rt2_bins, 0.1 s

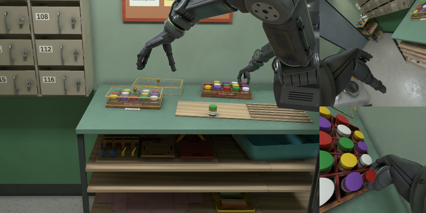R 286 -758 51, 0 0 -100, 81 -59 0, 35, tips 12 14 105, 21 61 106, 5 62 106, -8 36 47, -18 35 43. L 462 235 349, 0 0 -100, -100 0 0, 81, tips 13 10 103, 18 -89 104, 3 -90 105, -11 -90 102, -24 -88 86. Base. Camera 133 1172 581, 31 -89 -34, -94 -33 1

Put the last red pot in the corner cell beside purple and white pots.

0 128 128 128 128 128 128 109 128 126 128 128 130 128 128 130 128 128 127 129 128 127 129 128 128 128 128 128 128 0 128 128 128 128 128 128 128 128 128 128 128 128 128 128 128 128 128 128
